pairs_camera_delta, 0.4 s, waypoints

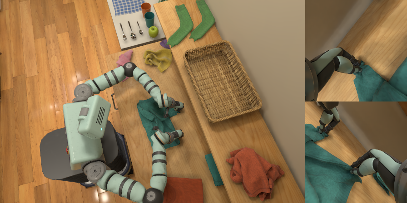R 151 202 1292, 18 32 93, 92 -40 -5, 0, tips 11 33 105, 19 41 105, 1 41 105. L 162 55 1394, 4 39 92, -98 21 -5, 0, tips 11 -33 105, 19 -42 106, 5 -44 105. Base. Camera 2130, -4 -38 -93

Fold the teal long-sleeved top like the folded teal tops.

R: position x=-24 y=+10 z=-2 rotation rx=+2.3 ry=+5.5 rz=-2.4 thumb thumb_x=+4 thumb_y=+22 thumb_z=-9 index index_x=-3 index_y=-14 index_z=-6 middle middle_x=+2 middle_y=-7 middle_z=-4 | L: position x=+0 y=+1 z=+2 rotation rx=+0.0 ry=-0.1 rz=+0.0 thumb thumb_x=+4 thumb_y=-24 thumb_z=-10 index index_x=-3 index_y=+15 index_z=-7 middle middle_x=-1 middle_y=+7 middle_z=-4
